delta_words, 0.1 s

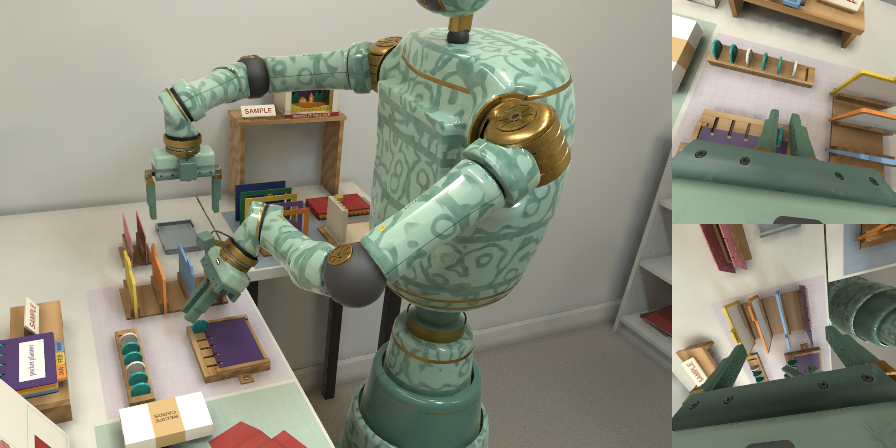R -254 553 1139, 0 100 0, 92 0 40, 110. L -212 680 976, -59 76 -26, -40 0 92, 16. Base. Camera 1546, 3 44 90, 100 -8 0

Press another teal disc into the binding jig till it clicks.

R right 0 L left 36 up 2 near 25 tipaway 0 B500500500
